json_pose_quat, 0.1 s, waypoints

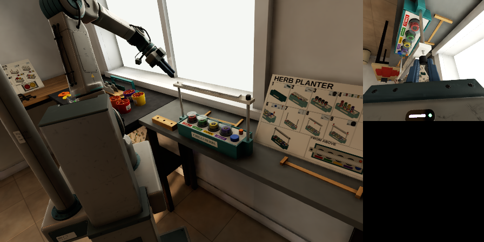R 376 -308 305, -31 -53 -79, 86 -51 0, 17. Base. Camera -617 -125 624, 85 -17 -50, -27 -95 -14
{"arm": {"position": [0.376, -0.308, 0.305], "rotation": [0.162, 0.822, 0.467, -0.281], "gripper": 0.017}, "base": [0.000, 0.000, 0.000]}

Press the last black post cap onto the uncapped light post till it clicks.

{"arm": {"position": [0.367, -0.323, 0.293], "rotation": [0.168, 0.821, 0.468, -0.281], "gripper": 0.009}}
